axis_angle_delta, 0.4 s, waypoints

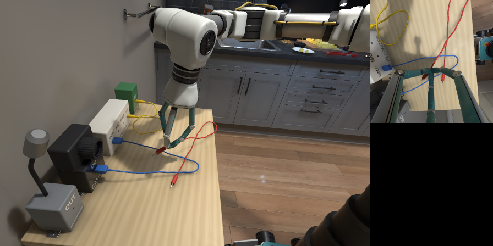R 561 -62 79, 14 1 -99, -76 64 -10, 0, tips 0 -8 198, 5 1 200, -3 1 200. Camera 481 338 445, 9 -81 -58, -99 -15 6

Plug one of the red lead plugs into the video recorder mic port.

position: 5.1 -3.4 -0.1; rotation: 0.21 -0.22 -0.95 23.2; gripper: 1.6; thumb: 0.0 1.2 -0.4; index: -2.2 -1.1 -1.0; middle: 2.0 -1.0 -1.0
